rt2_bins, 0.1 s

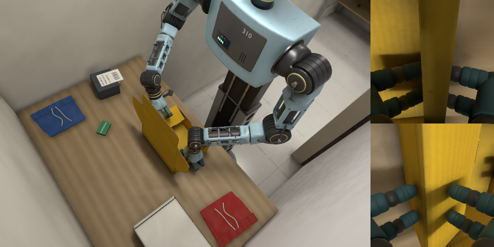R 285 -125 66, 0 44 -90, 1 90 44, 32, tips 19 -24 109, 19 24 109, -19 25 109, -19 -24 109. L 286 115 9, 0 11 -99, 1 99 11, 4, tips 19 5 107, 19 -15 106, -19 -15 106, -19 5 106. Base. Camera 693 360 1129, -39 -33 -86, -78 62 12

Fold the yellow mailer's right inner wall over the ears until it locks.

0 128 128 121 114 129 128 181 128 128 128 128 128 128 128 128 128 128 128 128 128 128 128 128 128 128 255 128 128 128 128 128 128 128 128 128 128 128 128 128 128 128
